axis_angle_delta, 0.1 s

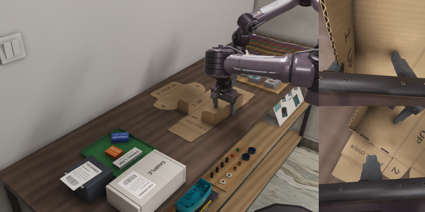R 498 -144 98, -6 24 -97, 83 54 8, 0. L 472 -22 16, -1 -21 -98, 100 -7 0, 80. Base. Camera -77 1151 823, 53 -66 -53, -79 -62 -1

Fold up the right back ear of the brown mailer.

right position: 1.9 -2.2 -0.7; rotation: -0.21 -0.17 0.96 19.7
left position: -0.2 0.1 -1.0; rotation: 0.09 0.99 -0.06 2.2; gripper: 8.0
base: 0.0 0.0 0.0
